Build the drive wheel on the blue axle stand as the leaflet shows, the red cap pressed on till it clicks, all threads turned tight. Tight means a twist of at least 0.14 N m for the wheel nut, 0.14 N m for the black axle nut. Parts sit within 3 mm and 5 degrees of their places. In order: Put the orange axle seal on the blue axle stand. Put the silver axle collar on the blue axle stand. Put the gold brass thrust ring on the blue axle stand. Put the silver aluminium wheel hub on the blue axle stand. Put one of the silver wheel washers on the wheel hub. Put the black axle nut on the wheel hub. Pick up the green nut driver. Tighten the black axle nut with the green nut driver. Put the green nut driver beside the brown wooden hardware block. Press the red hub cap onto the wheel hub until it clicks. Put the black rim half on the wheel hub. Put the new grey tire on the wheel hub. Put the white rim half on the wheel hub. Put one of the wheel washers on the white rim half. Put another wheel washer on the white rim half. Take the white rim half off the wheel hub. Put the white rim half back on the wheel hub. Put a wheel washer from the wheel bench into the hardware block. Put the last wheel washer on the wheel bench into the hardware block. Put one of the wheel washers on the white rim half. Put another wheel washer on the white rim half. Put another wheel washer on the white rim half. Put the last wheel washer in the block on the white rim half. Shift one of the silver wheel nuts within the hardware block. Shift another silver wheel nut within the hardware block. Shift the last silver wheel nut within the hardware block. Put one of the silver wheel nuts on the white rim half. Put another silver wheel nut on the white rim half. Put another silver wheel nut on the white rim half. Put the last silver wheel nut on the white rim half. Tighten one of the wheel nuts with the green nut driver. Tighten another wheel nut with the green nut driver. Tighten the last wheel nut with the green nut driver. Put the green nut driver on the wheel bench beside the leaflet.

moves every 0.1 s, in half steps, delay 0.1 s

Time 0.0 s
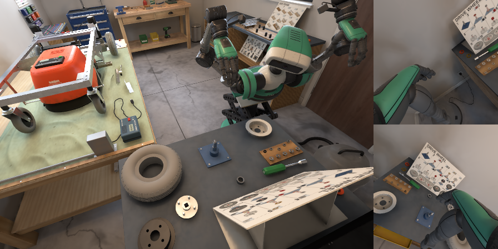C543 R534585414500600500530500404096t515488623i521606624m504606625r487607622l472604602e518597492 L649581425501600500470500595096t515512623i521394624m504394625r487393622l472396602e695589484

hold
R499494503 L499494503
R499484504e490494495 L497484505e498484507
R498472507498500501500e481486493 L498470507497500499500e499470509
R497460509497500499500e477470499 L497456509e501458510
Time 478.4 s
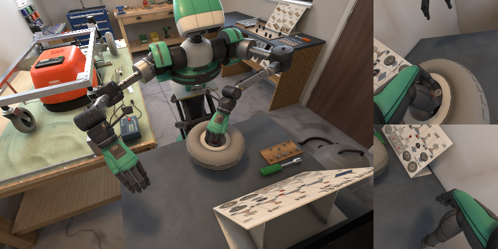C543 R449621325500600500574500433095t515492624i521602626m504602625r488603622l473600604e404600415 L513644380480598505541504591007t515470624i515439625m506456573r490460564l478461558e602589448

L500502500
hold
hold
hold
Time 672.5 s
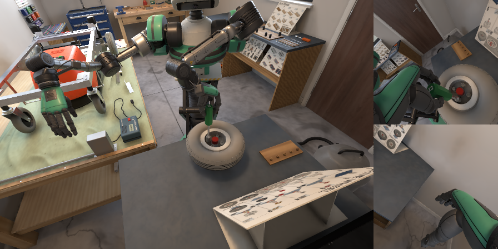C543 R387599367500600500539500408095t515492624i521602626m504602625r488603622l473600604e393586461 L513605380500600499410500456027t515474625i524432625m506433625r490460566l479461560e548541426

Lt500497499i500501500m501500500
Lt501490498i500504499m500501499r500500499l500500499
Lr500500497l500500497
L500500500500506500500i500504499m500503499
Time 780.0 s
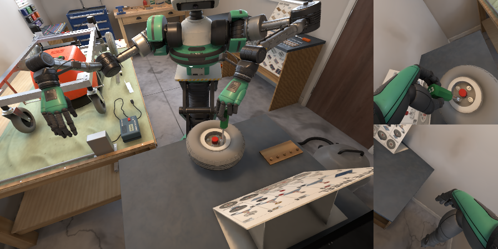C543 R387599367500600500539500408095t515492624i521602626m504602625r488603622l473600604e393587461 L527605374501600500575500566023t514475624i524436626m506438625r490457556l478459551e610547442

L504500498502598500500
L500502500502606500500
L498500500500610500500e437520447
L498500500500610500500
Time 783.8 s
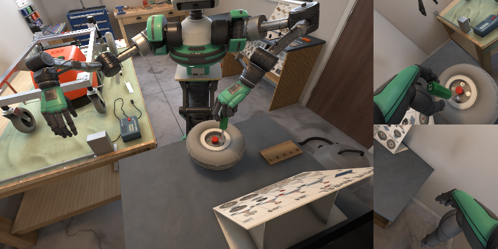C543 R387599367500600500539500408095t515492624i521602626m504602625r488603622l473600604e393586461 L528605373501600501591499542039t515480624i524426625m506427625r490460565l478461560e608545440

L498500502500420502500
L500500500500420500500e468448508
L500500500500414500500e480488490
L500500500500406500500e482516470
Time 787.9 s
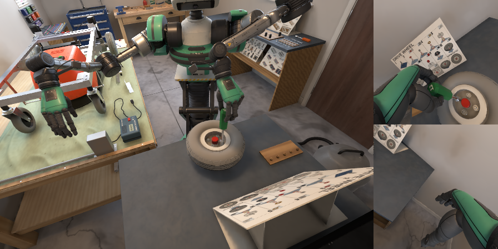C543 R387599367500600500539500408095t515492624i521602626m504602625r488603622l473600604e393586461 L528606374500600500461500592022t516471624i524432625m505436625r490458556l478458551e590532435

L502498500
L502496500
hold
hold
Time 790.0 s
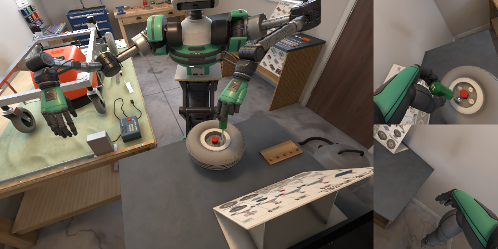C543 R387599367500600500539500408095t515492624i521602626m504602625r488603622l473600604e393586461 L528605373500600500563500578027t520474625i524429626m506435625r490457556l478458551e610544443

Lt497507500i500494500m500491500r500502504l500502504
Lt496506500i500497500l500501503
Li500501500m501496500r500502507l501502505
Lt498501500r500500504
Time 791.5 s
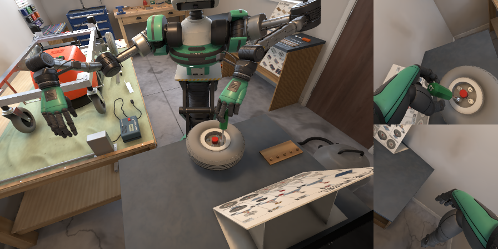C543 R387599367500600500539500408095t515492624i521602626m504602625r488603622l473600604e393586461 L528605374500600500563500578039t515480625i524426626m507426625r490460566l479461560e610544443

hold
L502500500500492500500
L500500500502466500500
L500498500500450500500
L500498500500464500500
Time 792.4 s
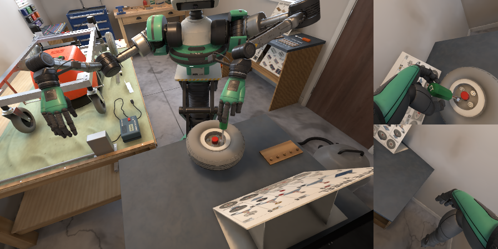C543 R387599367500600500539500408095t515492624i521602626m504602625r488603622l473600604e393586461 L528605373500600500541500591039t515480625i524426626m507426625r490460566l479461560e607541442

Lt500495500i500506500m500504500
Lt500494500i500507500m500505500
Li500507500m500505500
Lt500495500i500507500m500505500
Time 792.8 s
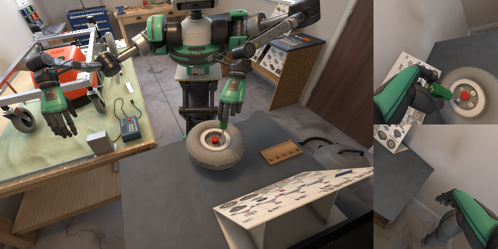C543 R387599367500600500539500408095t515492624i521602626m504602625r488603622l473600604e393586461 L528605373500600500541500591030t515476625i524432626m507430625r490460566l479461560e607541442

Lt500498500i500503499m500505500
Lt499500500m500505500
Li499501499m500505500
Lt500491498i499505499m500502499
Lt501483496i499508499m500504498r500500497l500500498
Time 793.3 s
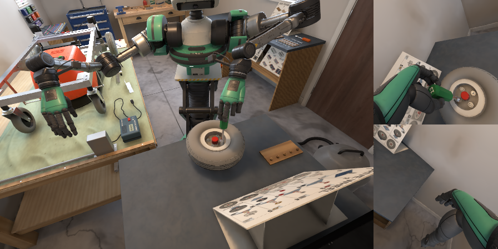C543 R387599367500600500539500408095t515492624i521602626m504602625r488603622l473600604e393586461 L528605373500600500541500591027t515477625i524434625m507436626r490460566l479461560e607541442

Lt502480495i499509498m499505497l501500497
L500500502500502500500t501483495m499506497r500500497
L500500502500508500500t501483495i498511497m500507497r500500497l501499497
L500500500500520500500r500500497
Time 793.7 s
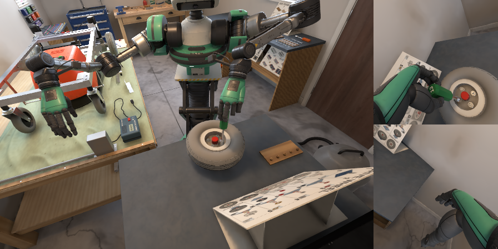C543 R387599367500600500539500408095t515492624i521602626m504602625r488603622l473600604e393586461 L528605373500600500541500591023t515474624i524434626m506436625r490460563l479460557e608541442

L502500500500548500500t501482496r500500497l500500498
L502500500500574500500t501480494i498513496m500508497r500500497l500500498e520550496
L502500500500588500500t498477493i498514496l500500498e518578486
L502500500500594500500t494478493r500499498l500499498e504590472
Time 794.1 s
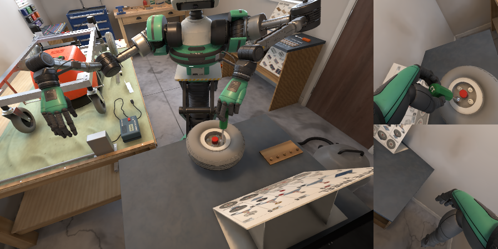C543 R387599367500600500539500408095t515492624i521602626m504602625r488603622l473600604e393586461 L527605374500600501567500574023t521473625i524434626m506437625r490460560l479460554e610546442

L502500500498586500500r500499498l500499498
L500500502498554500500t490478493
hold
Lt488479493r499499499l500499499
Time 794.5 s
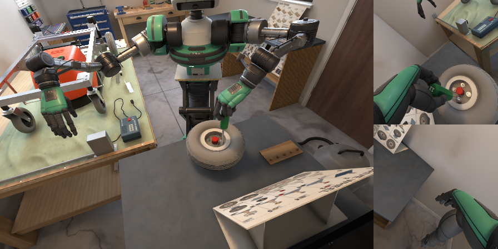C543 R387599366500600500539500408095t515492624i521602626m504602625r488603622l473600604e393586461 L528605373500600500596500529021t523472624i524435626m506437624r490459557l478459552e610559437

hold
Lt495487496i499509497m500505498r500499500
Lt498497500i500502500m500501500r501500500l500501500
Lt500501500i500499500m500499500r501501501
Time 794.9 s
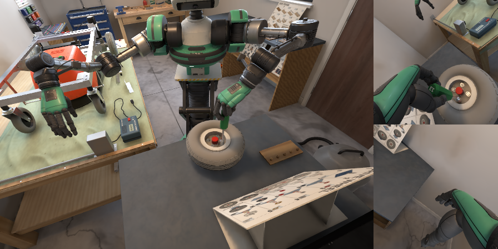C543 R387599367500600500539500408095t515492624i521602626m504602625r488603622l473600604e393586461 L528605373500600500596500528022t524473624i524435626m506437624r490458556l478458551e609559437

Lt499501500i500499500m500498500
Lt499502500i500498500m500498500
Lt499502500i500498500m500497500
Lt497507500i500493499m500492500r499500502l501500501
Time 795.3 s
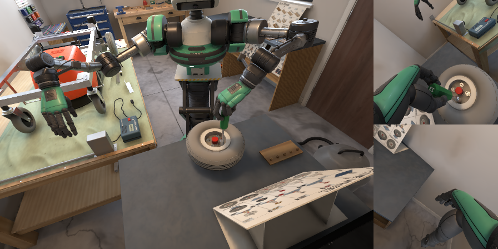C543 R387599367500600500539500408095t515492624i521602626m504602625r488603622l473600604e393586461 L528605374500600500596500528026t524475625i524432626m506435625r491460557l478459551e609559437

Lt494506500m501491500l500501503
Lt493504500m501494501r499500505l501503504
Lt495501500i500499500l500501505
Lt497500500
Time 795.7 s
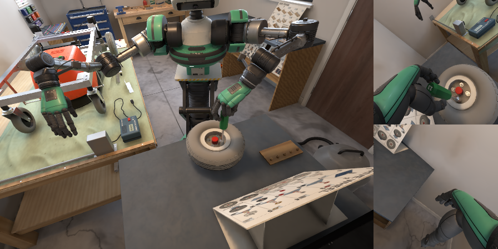C543 R387599367500600500539500408095t515492624i521602626m504602625r488603622l473600604e393586461 L528605374500600500596500527040t518481625i524426625m507426625r490460561l478461555e609559437

Lr500500502l500499503
Lr500500502
Lt499500500r500500502
Lr500500502l501500501
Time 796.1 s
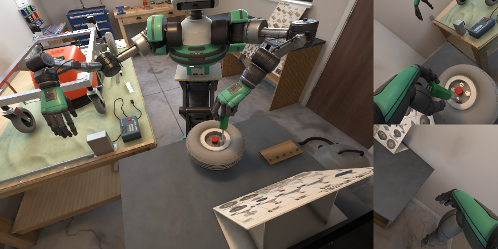C543 R387599367500600500539500408095t515492624i521602626m504602625r488603622l473600604e393586461 L528605374500600500596500527040t516481625i524426625m507426626r490460564l478460558e609559437

Lr500500502
Ll500501501
L500498500500498500500
L500500500500470500500
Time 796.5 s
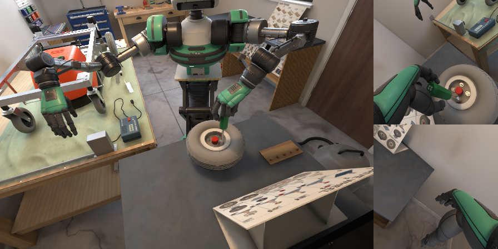C543 R387599367500600500539500408095t515492624i521602626m504602625r488603622l473600604e393586461 L528605374500600500596500527040t515481625i524426625m507426626r490460566l478461560e609559437

L500500500502432500500
L500498502500410500500l501500500
L500496502500404502500
L498498502500402502500
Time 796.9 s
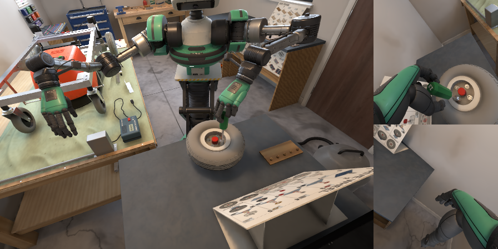C543 R387599367500600500539500408095t515492624i521602626m504602625r488603622l473600604e393586461 L528605374501600501573499569040t515481625i524426625m507426626r490460566l479461560e612556440

L498500500500402502500
L498500498500402500500
L498500500500404500500e450470465
L498500500500434500500
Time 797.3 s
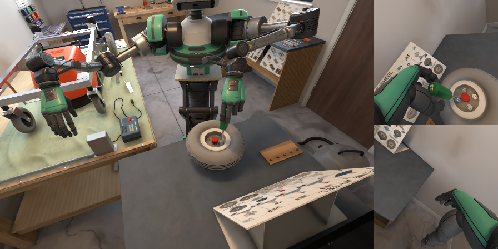C543 R387599367500600500539500408095t515492624i521602626m504602625r488603622l473600604e393586461 L528605374499600500512500599040t515481625i524426625m507426626r490460566l479461560e608551438

L500498500500470498500
hold
hold
hold
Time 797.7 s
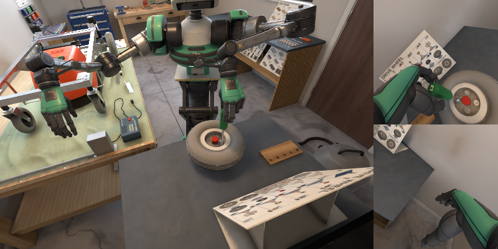C543 R387599367500600500539500408095t515492624i521602626m504602625r488603622l473600604e393586461 L528605373500600500490500600040t515481625i524426625m507426626r490460566l479461560e603548435

hold
Lt500495500i500504500m500505500
Lt500494500i500505500m500506500
Li500505500m500506500
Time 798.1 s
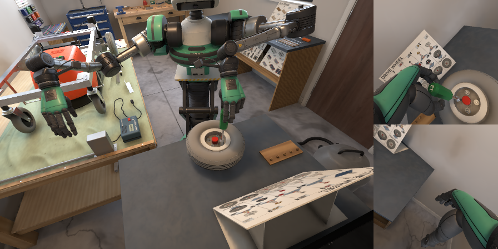C543 R387599367500600500539500408095t515492624i521602626m504602625r488603622l473600604e393586461 L528605373500600500490500600035t515478625i524428625m507429626r490460566l479461560e602548435

Lt500495500i500505500m500506500
Lt500495500i500505500m500506500
Lt499500500i500501500m500506500
Lt500496499i500502500m500502499
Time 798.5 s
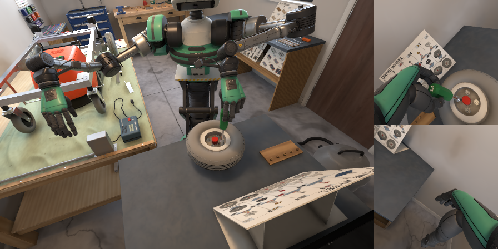C543 R387599367500600500539500408095t515492624i521602626m504602625r488603622l473600604e393586461 L528605373500600500490500600026t515475625i524433626m507435626r490460566l479461560e602548435

Lt501489497i499504499m499504498r500500498l500500498
Lt501484496i499506498m499504497r500500497
Lt501486496m500505497r500500497l501500497
Li499508498m500506498r500500497
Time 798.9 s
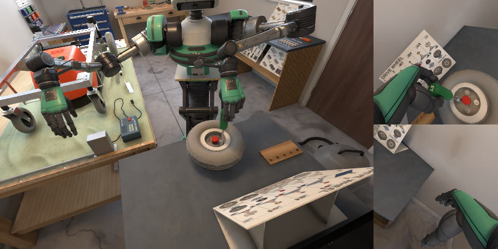C543 R387599367500600500539500408095t515492624i521602626m504602625r488603622l473600604e393586461 L528605373500600500490500600023t515473624i524433625m506436625r490460564l479461558e602548435

L500494500r500500497l501499497
L500490500t500487497r500500497
L500484500t501485497i499509498r500500497l500500498
L500478502t501484495i499510497m500507497r500499497l500500498
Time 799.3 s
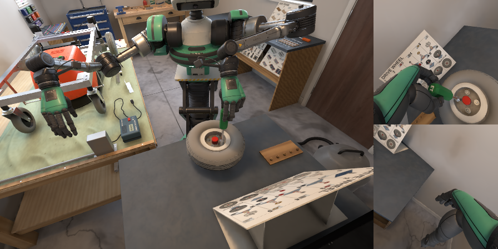C543 R387599366500600500539500408095t515492624i521602626m504602625r488603622l473600604e393586461 L528605373500600500490500600023t515473624i524433625m506436625r490460561l479460555e602547435

L500472502t501482495m500508497l500500498
L500472502r500499498l500499498
L500474500r500499498
L500478500l500499499
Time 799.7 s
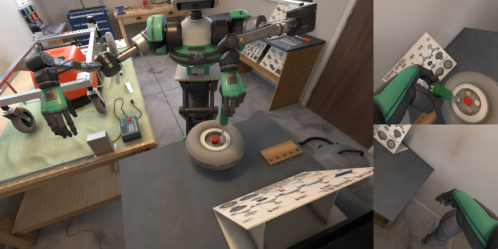C543 R387599367500600500539500408095t515492624i521602626m504602625r488603622l473600604e393586461 L528600374500600500491500600022t514472624i524433625m506437625r490459558l479460552e603546436

hold
Lt503482495r499499499l500499499
hold
hold
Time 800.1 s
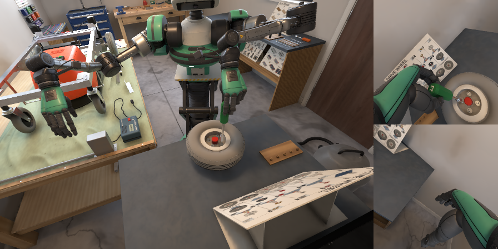C543 R387599367500600500539500408095t515492624i521602626m504602625r488603622l473600604e393586461 L528598374500600500490500600022t514472624i524433625m506437625r490458556l478459551e602545436

L498498510500510500500
L496498518500520500500
L496498526500526500500e522502518
L494498528500530500500e522500520
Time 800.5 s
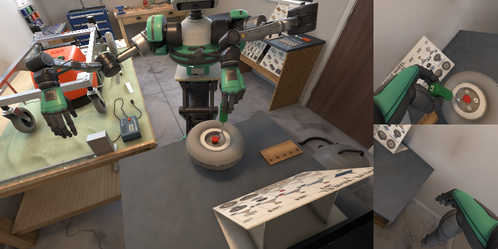C543 R387599366500600500539500408095t515492624i521602626m504602625r488603622l473600604e393586461 L527598376500600500500500600022t515472624i524433625m506437625r490458556l478458551e604546437

L496498526500528500500
L496500520500522500500
hold
hold
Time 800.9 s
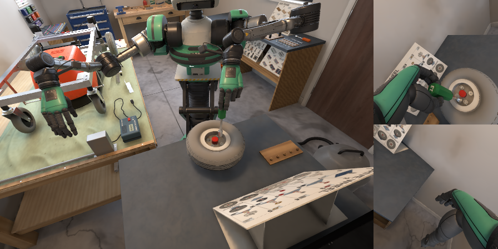C543 R387599367500600500539500408095t515492624i521602626m504602625r488603622l473600604e393586461 L527598381500600500517500598022t515472624i524433625m506437625r490458556l478458551e609547440

hold
L494494496
L488492494
L490494494500502500500
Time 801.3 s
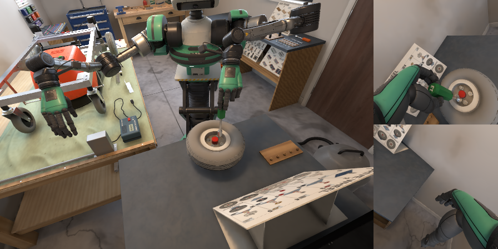C543 R387599367500600500539500408095t515492624i521602626m504602625r488603622l473600604e393586461 L526597380500600500517500598022t515472624i524433625m506437625r490458556l478458551e608547440

hold
hold
hold
L500502512500496500500
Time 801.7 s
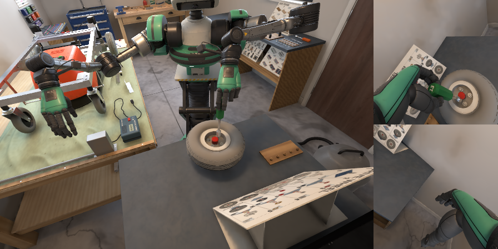C543 R387599366500600500539500408095t515492624i521602626m504602625r488603622l473600604e393586461 L525597379500600500518500598022t515472624i524433625m506437625r490458556l478458551e607546439

L500504520500492500500t504482495i498510497r500499500
L500508520500492500500
L500514516
L500520510500498500500
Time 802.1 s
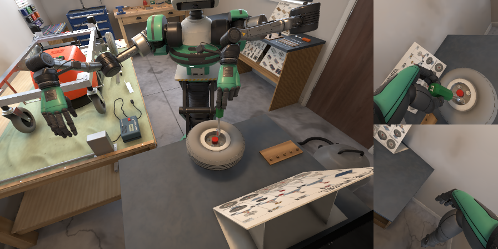C543 R387599367500600500539500408095t515492624i521602626m504602625r488603622l473600604e393586461 L525598383500600500514500599022t516473624i524433625m506437625r490457556l478458551e608546440

L500520504500496500500
L500516500500484500500
L500510500500472500500
L498506502500478500500
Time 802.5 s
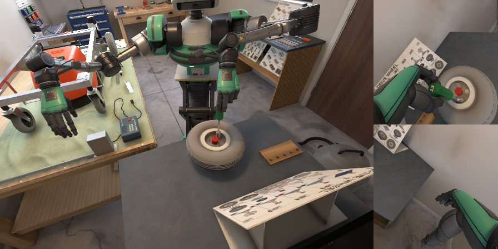C543 R387599367500600500539500408095t515492624i521602626m504602625r488603622l473600604e393586461 L525602383500600500506500600022t516473624i524433625m506437625r490457556l478458551e607547439

L500504502500492500500
L502506500500506500500
L502506498500516500500e510502508
L500506498502520500500
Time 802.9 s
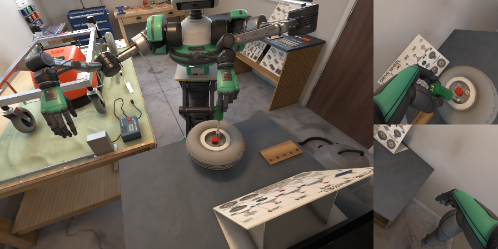C543 R387599367500600500539500408095t515492624i521602626m504602625r488603622l473600604e393586461 L525603383500600500502500600022t516473624i524433625m506437625r490457556l478458551e606547438

L500506500502520500500
L500506502500520500500t501482495m500506498
L500506502500520500500
L502506502500520500500
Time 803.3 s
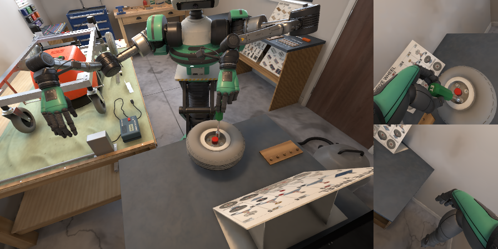C543 R387599367500600500539500408095t515492624i521602626m504602625r488603622l473600604e393586461 L525603383500600500516500599022t516473624i524433625m506437625r490457556l478458551e608548439

L504508500500520500500
L502510500500518500500
L500510500502516500500
hold
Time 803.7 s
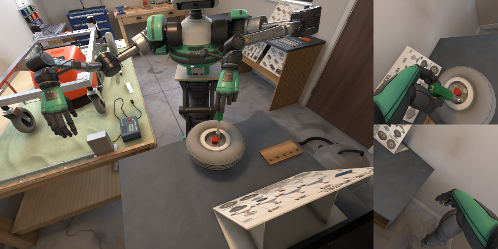C543 R387599367500600500539500408095t515492624i521602626m504602625r488603622l473600604e393586461 L525603383500600500529501596022t515472624i524433625m506437625r490457556l478458551e611550441

L500510500
hold
hold
L502508500500494500500
L502506500500486500500
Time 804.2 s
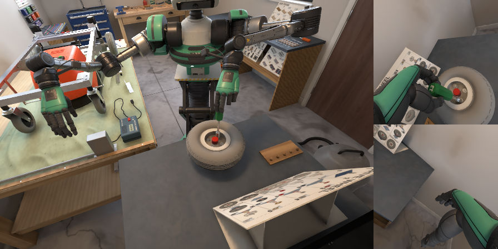C543 R387599367500600500539500408095t515492624i521602626m504602625r488603622l473600604e393586461 L525603383499600500531500595022t515472624i524433625m506437625r490457556l478458551e611550441

L500506500502476500500
L496506502502470498500e478484484
L496506504502466498500
L498506506502466500500
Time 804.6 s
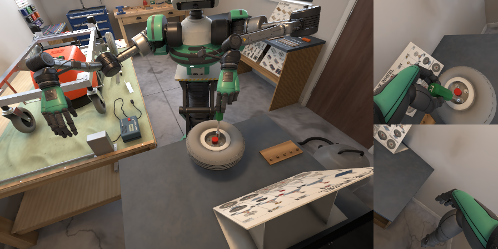C543 R387599367500600500539500408095t515492624i521602626m504602625r488603622l473600604e393586461 L525603383499600500516500599022t514472624i524434625m507437625r490457556l478458551e608548439

L502506506502470500500
L504506506500478500500
L504506502500498500500
L506506498500520500500
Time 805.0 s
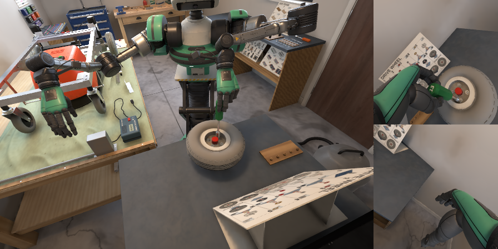C543 R387599367500600500539500408095t515492624i521602626m504602625r488603622l473600604e393586461 L525603384499600500495500600022t514472624i524434625m507437625r490457556l478458551e605546437

L504506496502534498500
L502506496502538498500e520508516
L498506496500540500500t504482495
L496506498500536500500
